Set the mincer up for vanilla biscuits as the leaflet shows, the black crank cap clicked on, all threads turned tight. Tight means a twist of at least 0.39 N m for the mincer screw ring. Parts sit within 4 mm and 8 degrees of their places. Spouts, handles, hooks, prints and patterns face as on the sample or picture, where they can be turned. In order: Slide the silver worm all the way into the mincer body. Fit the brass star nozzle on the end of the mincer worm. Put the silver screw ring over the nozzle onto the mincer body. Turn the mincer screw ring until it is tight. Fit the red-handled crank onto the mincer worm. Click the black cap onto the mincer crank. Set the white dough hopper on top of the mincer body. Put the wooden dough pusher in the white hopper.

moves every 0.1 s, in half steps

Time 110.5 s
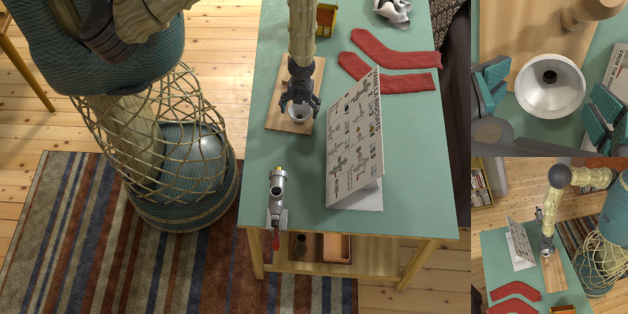C559 R532850503500600500596500472099e522673502

R500520500
hold
hold
R500502500500500500480
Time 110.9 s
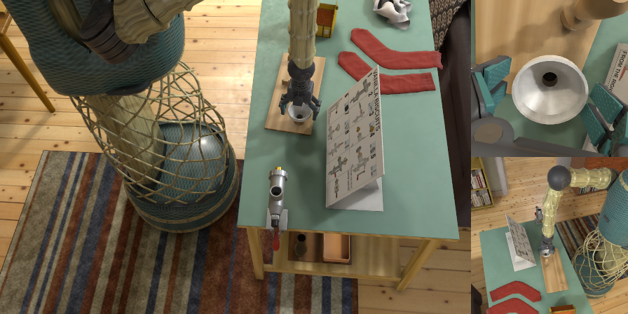C559 R532852503500600500596500472100e523675502

hold
hold
hold
hold
R500502500500500500496
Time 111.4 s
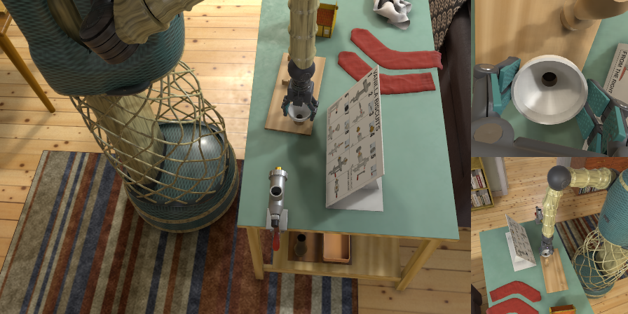C559 R532852503500600500596500472082e523675502

hold
hold
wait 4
R498492499
R498478499
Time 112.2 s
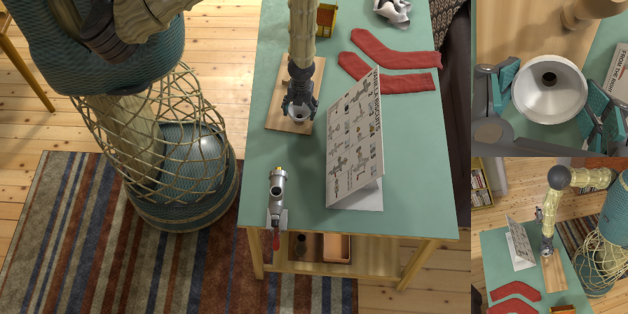C559 R532851503500600500596500472082e523675502

R499458497
R497442492
R492436471501502503500
R488436449501504503500
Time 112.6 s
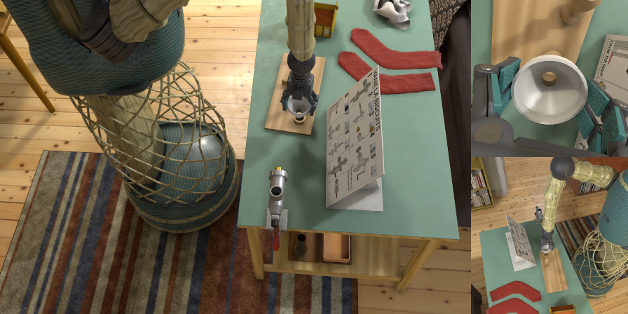C559 R531840500500600500596500471082e518664498

R482442421501506503500
R476448402500508504500
R474452394500510504500
R474454390500510504500e462450390
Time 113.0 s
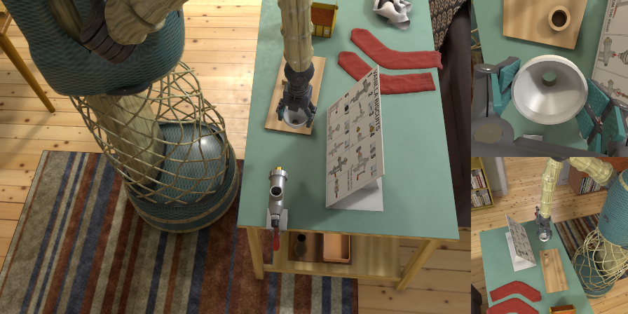C559 R526826478498600501594503465082e512652479

R473456387499510506500e458452390
R473456387499510506500e450454400
R472456389500510504500e446456409
R474456390500508504500e440458412
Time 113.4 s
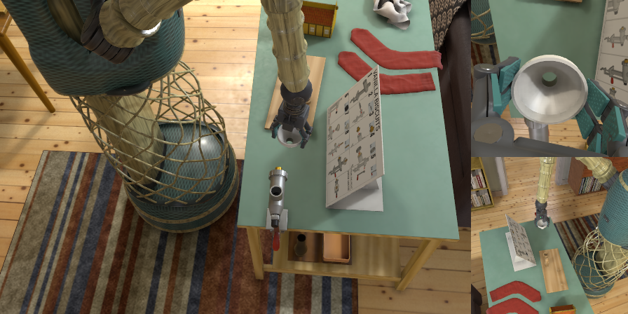C559 R520816453494600502591506458082e502643456

R475456388498506504500e436460415
R473460387498504504500e433464420
R472462384499500502500e432468422
R472466384499496502500e431474424
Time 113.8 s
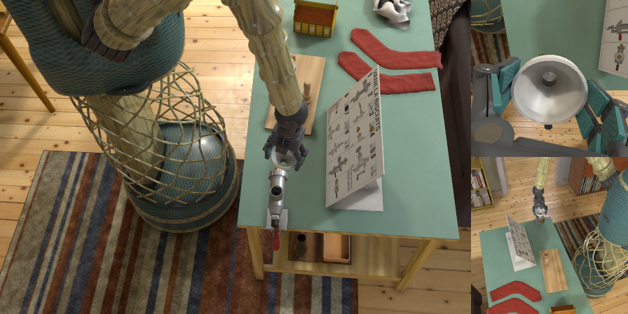C559 R514807429493600502590508457082e488636436

R472474384498488499500
R473484387497478496500
R475496397497468494500
R479508415497462492500
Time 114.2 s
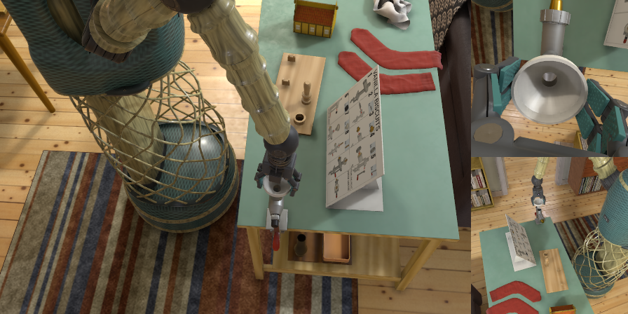C559 R508805406496600501597504475082e474634419

R486512441497468492500
R493510465498478495500e471506465
R498506486499488497500
hold
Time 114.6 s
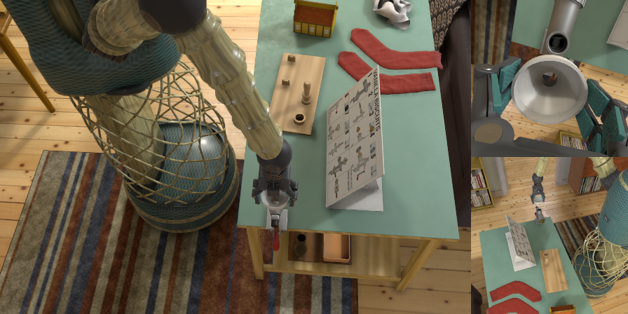C559 R507806399500600501599501488082e467637409

R500500500498498499500
hold
hold
R502502510
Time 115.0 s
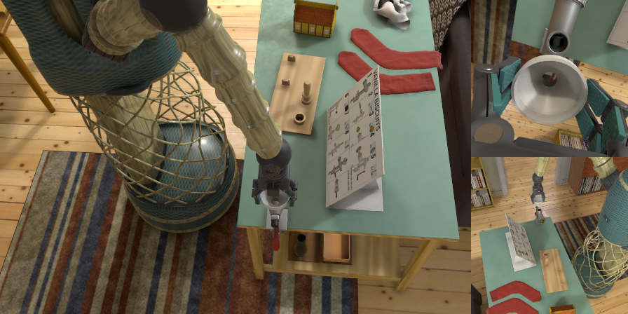C559 R507806399500600500599500489082e468636410

R503502520
R504502536
R505504547
R505506547
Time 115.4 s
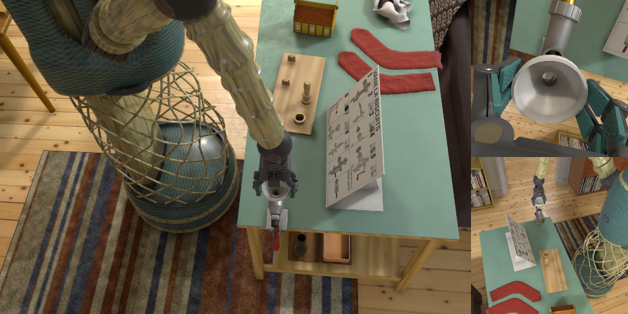C559 R508807406500600500599500489082e472635415

R505510539
R501512523
R501510512
R500506504
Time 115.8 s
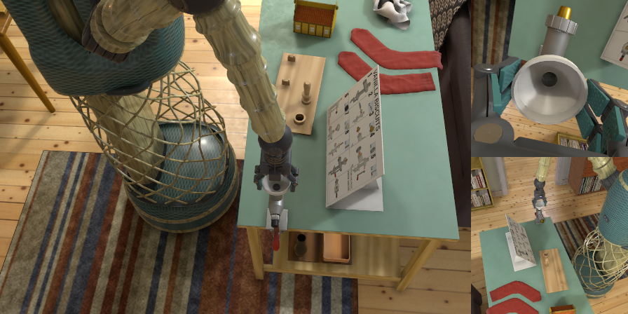C559 R508809412500600500599500489082e477636420

hold
hold
hold
R499504502
R499508502
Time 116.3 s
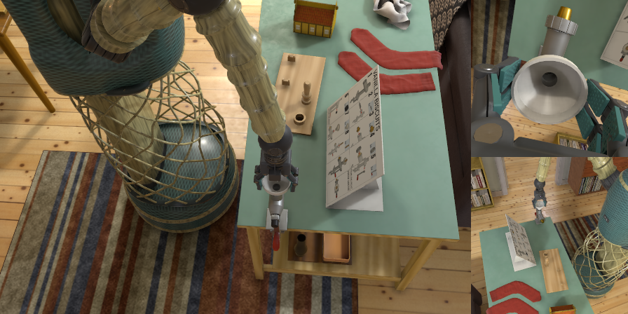C559 R508809412500600500599500489082e477636419

R500512500
R500512500
R500512500
R500510500
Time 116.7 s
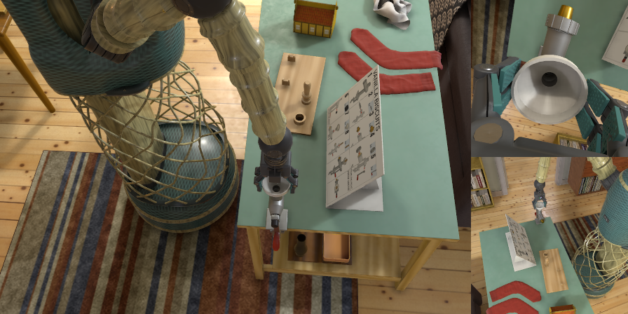C559 R508811412500600500599500489082e479638419

R502512501
R502512501
R500512500
R500512500501502498500
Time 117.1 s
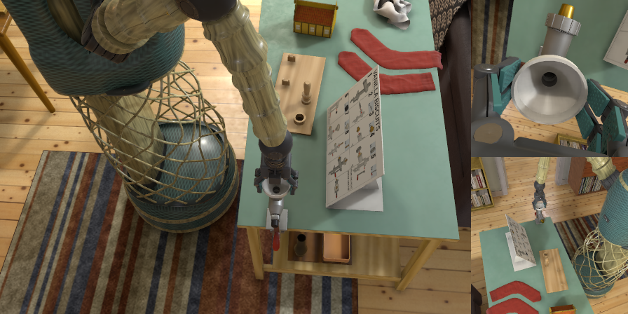C559 R508814412500600500599500489082e481640419

R500512500
R500512500500500500500
R502512501
R502502501
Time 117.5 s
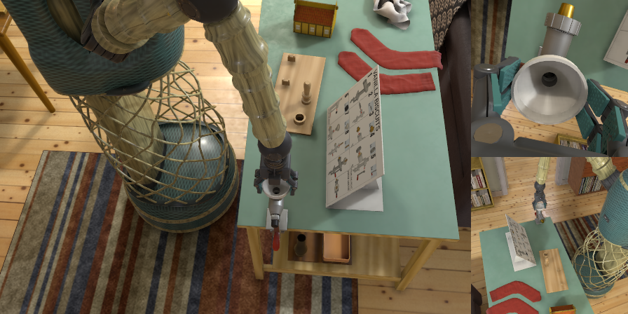C559 R508815412500600500599500489082e482641419

hold
R500502500
hold
hold
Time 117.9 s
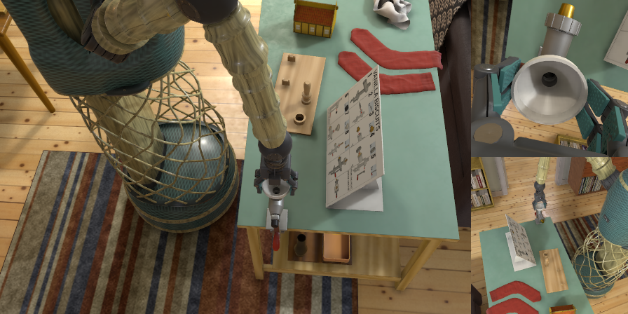C559 R508815412500600500599500489082e481641418

hold
R500502500500500500514
hold
hold
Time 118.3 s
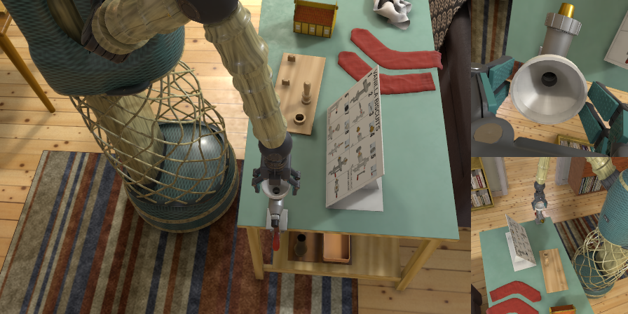C559 R508815411500600500599500489096e481641418

hold
hold
hold
R499490502
R501478503
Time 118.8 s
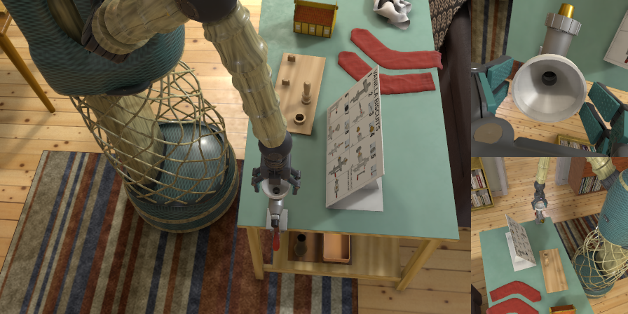C559 R508813412500600500599500489096e481640419

R504464513
R509460531500498500460
R517472558500494500460
R523492582500492500460
